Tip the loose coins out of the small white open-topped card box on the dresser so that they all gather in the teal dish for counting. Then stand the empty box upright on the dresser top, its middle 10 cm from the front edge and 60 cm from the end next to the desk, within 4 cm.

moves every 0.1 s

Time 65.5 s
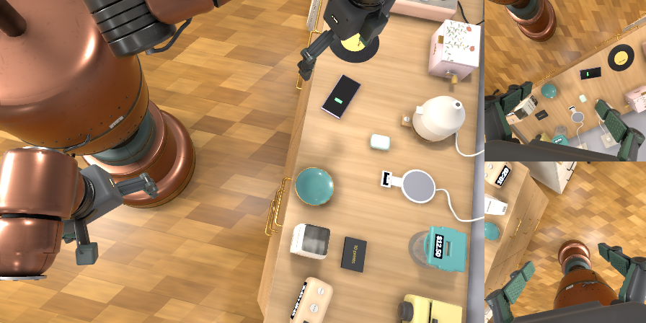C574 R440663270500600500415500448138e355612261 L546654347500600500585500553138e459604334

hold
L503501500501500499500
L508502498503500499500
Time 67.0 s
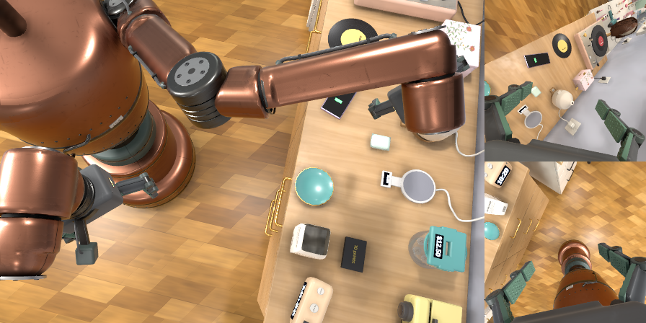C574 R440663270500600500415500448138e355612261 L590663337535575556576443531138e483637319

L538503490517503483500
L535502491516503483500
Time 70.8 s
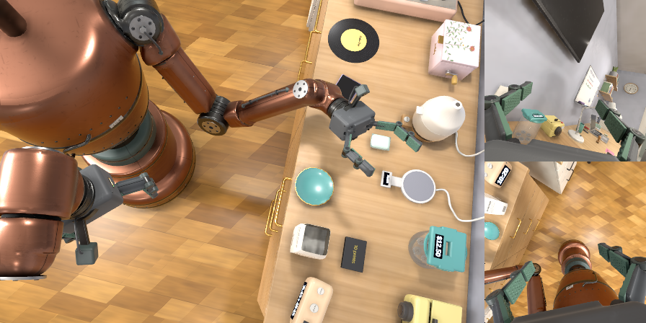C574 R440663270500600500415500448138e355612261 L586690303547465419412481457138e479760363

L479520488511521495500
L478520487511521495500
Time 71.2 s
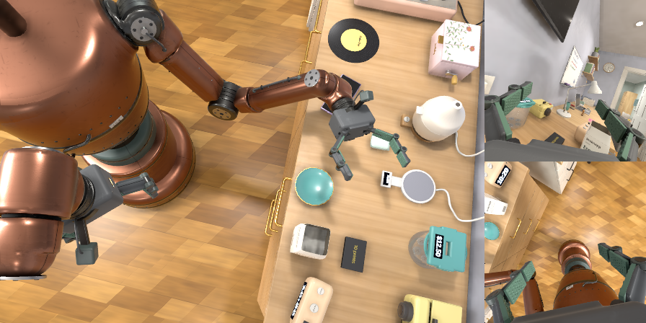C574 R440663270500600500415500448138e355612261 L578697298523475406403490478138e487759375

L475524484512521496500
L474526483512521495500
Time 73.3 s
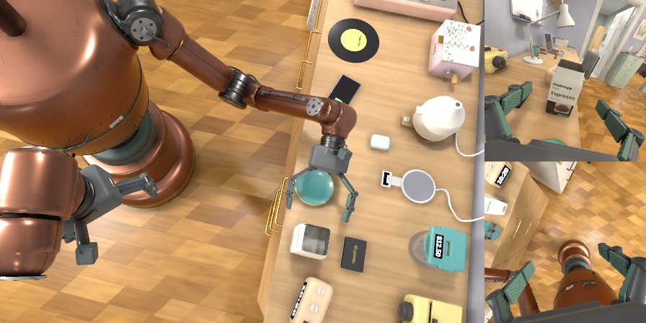C574 R440663270500600500415500448138e355612261 L548728277478526406403500523138e495753381

L499504494501500500472
L497510486
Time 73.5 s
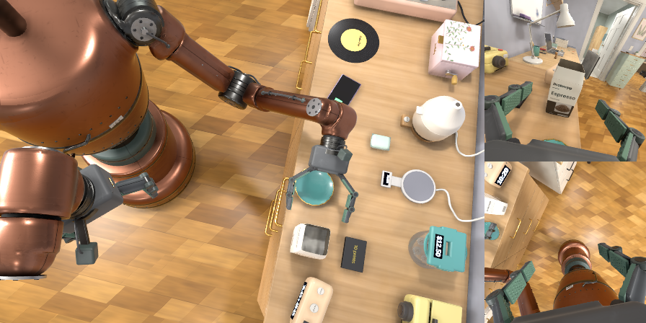C574 R440663271500600500415500448138e355612261 L548728276478526406403500523136e495753381

L495516475
L493519468
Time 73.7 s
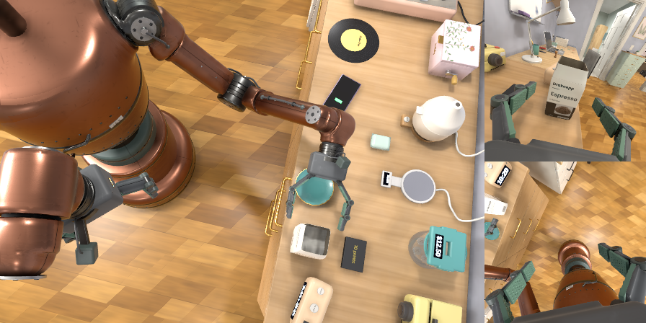C574 R440663270500600500415500448138e355612261 L547732271478526406403500523122e495753379

L492517466
L492513468
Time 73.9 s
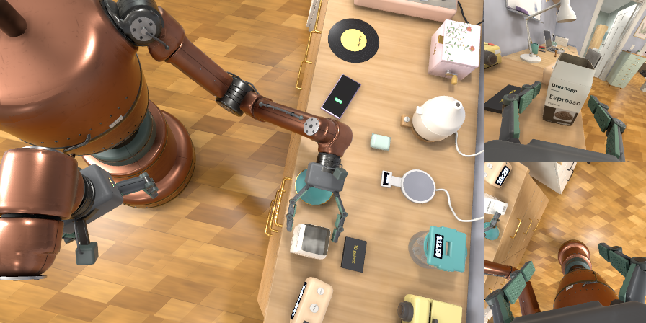C574 R440663270500600500415500448138e355612261 L546735265478526406403500523110e494754376

L494508476
L496505484
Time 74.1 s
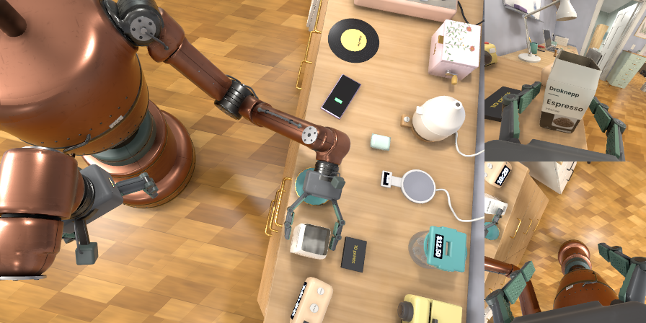C574 R440663270500600500415500448138e355612261 L545736261478526406403500523110e493754373

hold
hold
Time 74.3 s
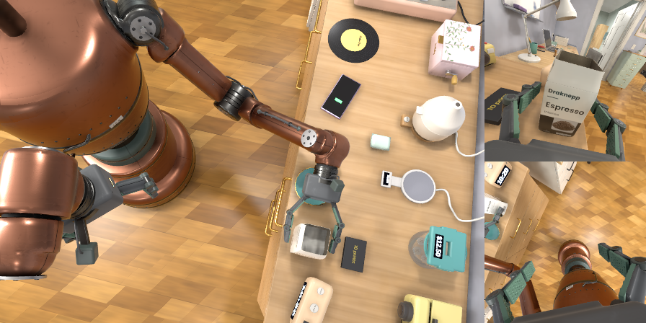C574 R440663270500600500415500448138e355612261 L544736260478526406403500523110e492753371

L500500500
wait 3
L499499500500500500464
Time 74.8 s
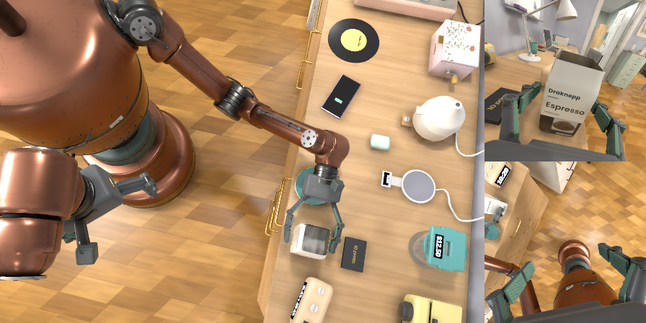C574 R440663270500600500415500448138e355612261 L544737260478526406403500523110e492753371

hold
hold
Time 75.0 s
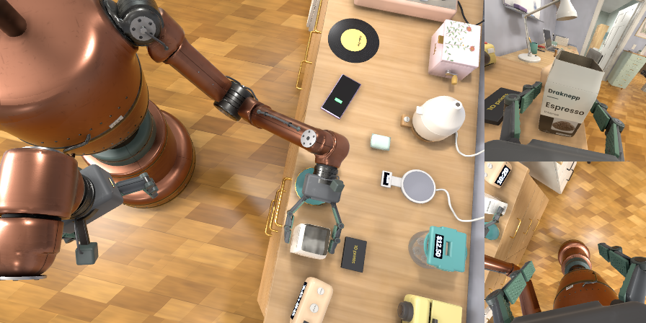C574 R440663270500600500415500448138e355612261 L544736260478526406403500523104e492753371

L500500500
hold
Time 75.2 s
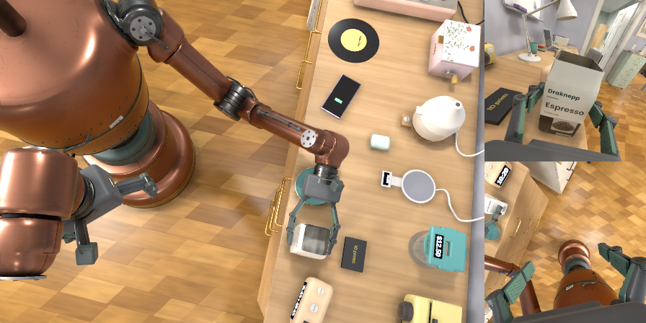C574 R440663270500600500415500448138e355612261 L544736260478526406403500523087e492753371

hold
hold
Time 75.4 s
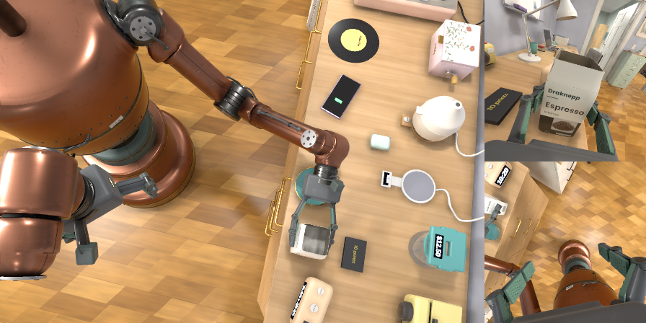C574 R440663270500600500415500448138e355612261 L544737260478526406403500523077e492753371

hold
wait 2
L500494502499499499500
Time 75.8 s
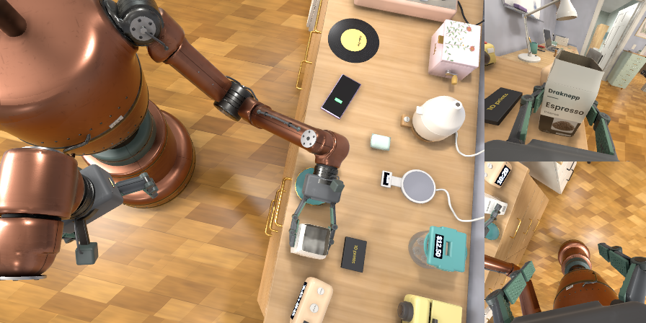C574 R440663270500600500415500448138e355612261 L544737260478526406403500523076e492753371

L501488503499498498500
L503484506498496493500
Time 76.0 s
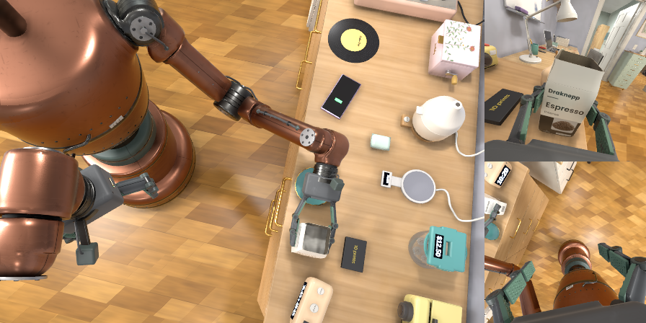C574 R440663270500600500415500448138e355612261 L544735260480526406402502522076e492754372

L505483508498493487500
L507485512497490483500
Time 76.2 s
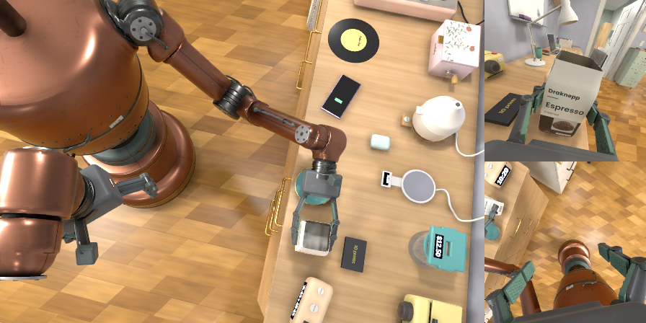C574 R440663270500600500415500448138e355612261 L546732262486526405402510517076e492755373

L508485515497489482500
L510487519498489482500
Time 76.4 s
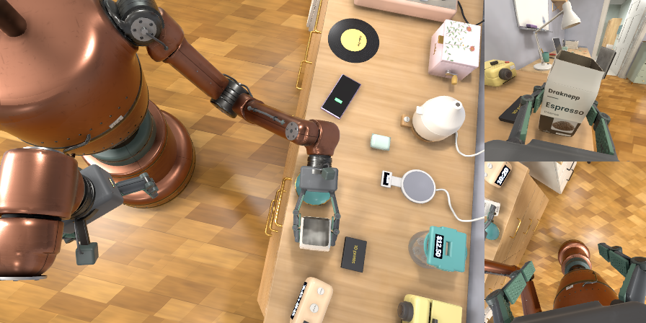C574 R440663270500600500415500448138e355612261 L547729264496526403403521510076e489757376

L511488521498489481500
L513490524499489481500
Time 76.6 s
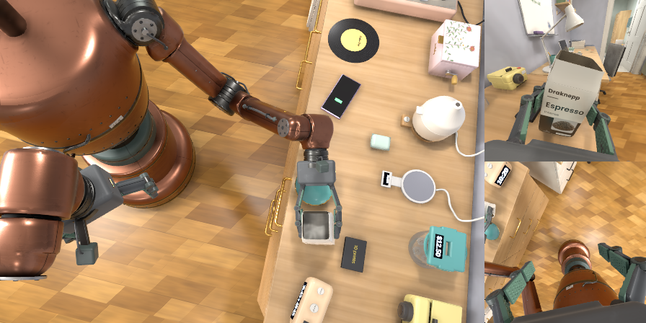C574 R440663270500600500415500448138e355612261 L549728268506525403406533503076e487759378

L514491526500489481500
L515492528501488481500
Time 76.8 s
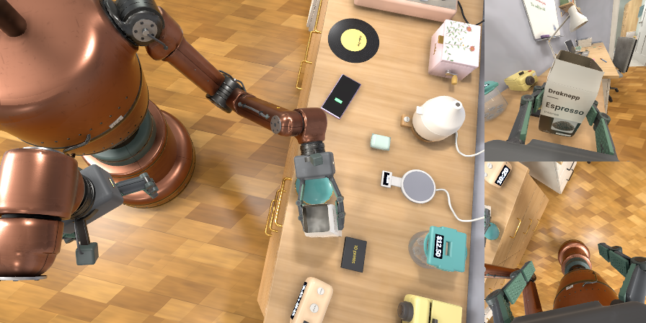C574 R440663270500600500415500448138e355612261 L552726273515524404410544497076e485761382

L515493529501488481500
L516494531502489482500
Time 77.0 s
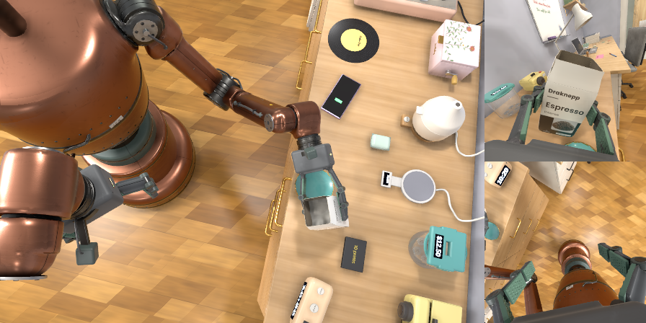C574 R440663270500600500415500448138e355612261 L555725278525522406416554490076e483763385

L517495532502489482500
L518496533503489482500
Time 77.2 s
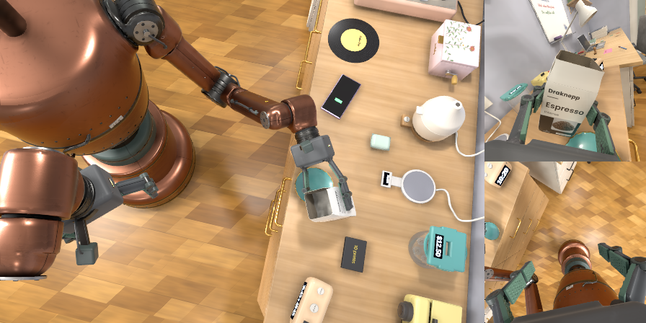C574 R440663270500600500415500448138e355612261 L558724284534521408423563486076e481764388

L518498534504488481500
L518498534505488481500
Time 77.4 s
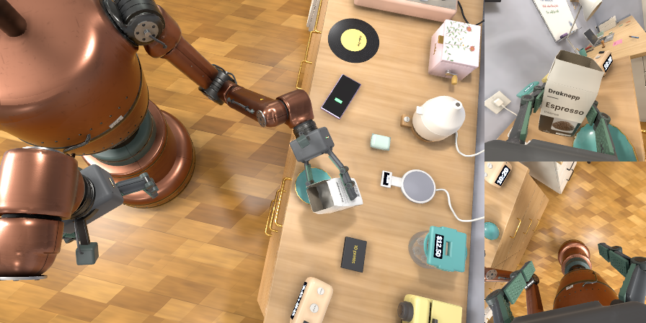C574 R440663270500600500415500448138e355612261 L561724290542518411433572483076e478766391

L518499534505489482500
L518500534506489482500
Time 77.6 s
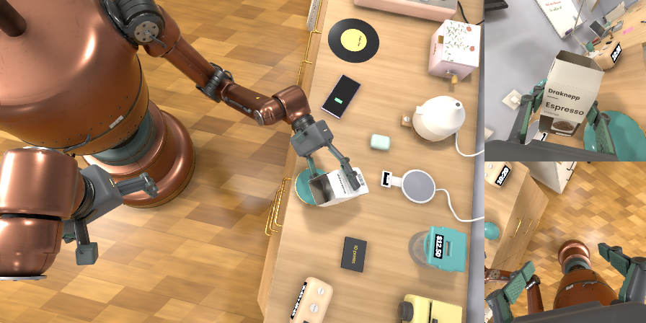C574 R440663270500600500415500448138e355612261 L565724296550516415442579481076e475767394

L518500534506489483500
L516501533507488483500
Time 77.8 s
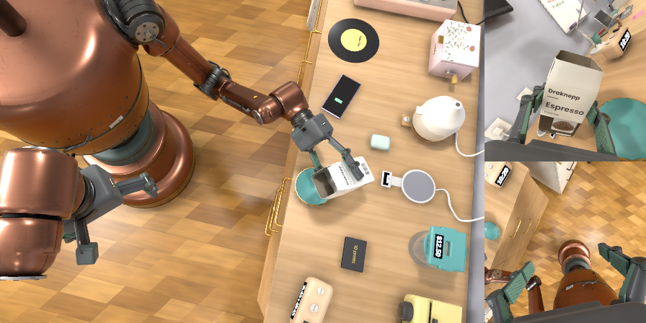C574 R440663270500600500415500448138e355612261 L568724302557514419452586481076e473768397

L516502531508488483500
L515503529508488483500
